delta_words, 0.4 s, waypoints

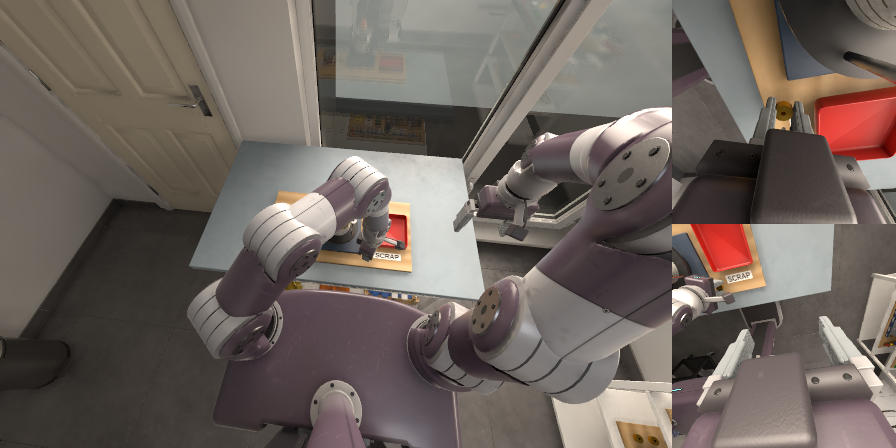R 339 515 285, 0 100 0, 99 0 -12, 94. L 113 832 348, 0 100 0, 46 0 89, 24. Base. Head 7 60. Camera 878, 0 87 49, 100 0 0

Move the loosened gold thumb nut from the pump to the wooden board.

R right 0 L down 23 tipaway 0 close 24 B500499500
